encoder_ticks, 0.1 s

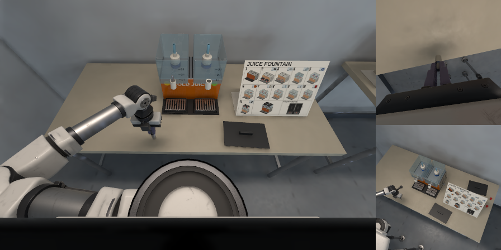R joints -90 88 101 128 99 82 142, 576 164 131, 1 0 -100, -2 -100 0, 9. Torso joints 666. Base. Head 0 58. Camera 239 0 723, 53 0 -85, 0 -100 0
1026,3054,3201,3503,3170,2979,3666,9,666,0,0,2048,2048,2707

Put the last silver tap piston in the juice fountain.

1024,3049,3192,3504,3167,2990,3668,0,669,0,0,2048,2048,2706
